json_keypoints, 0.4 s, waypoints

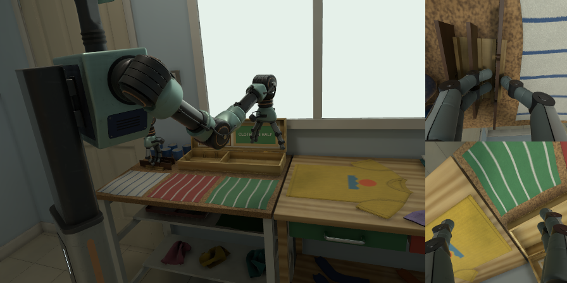R 607 -129 205, 0 0 -100, 0 100 0, 126, tips 0 -75 146, 12 74 147, -12 74 147. L 397 483 43, 0 0 -100, -93 -38 0, 12, tips 0 16 145, 12 -14 146, -12 -14 146. Base. Camera -257 -913 599, 57 76 -30, 77 -62 -10
{"right": {"points": [607.4, -129.2, 325.3, 607.2, -202.4, 205.4, 607.2, -56.3, 205.2], "thumb": [0.0, -74.9, 145.6], "index": [11.5, 73.6, 146.7], "middle": [-11.5, 73.6, 146.7]}, "left": {"points": [397.3, 483.2, 163.0, 382.3, 476.7, 43.0, 412.3, 489.0, 43.0], "thumb": [0.0, 15.6, 145.4], "index": [11.5, -14.0, 146.2], "middle": [-11.5, -13.9, 146.2]}, "base": [0.0, 0.0, 0.000]}

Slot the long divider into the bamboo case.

{"right": {"points": [607.4, -129.4, 325.2, 607.3, -202.5, 205.2, 607.3, -56.4, 205.1]}, "left": {"points": [396.7, 483.2, 161.6, 383.6, 477.6, 41.7, 409.5, 488.2, 41.6], "thumb": [0.0, 10.6, 145.4], "index": [11.5, -10.0, 146.2], "middle": [-11.5, -10.0, 146.2]}, "base": [0.0, -0.1, 0.000]}
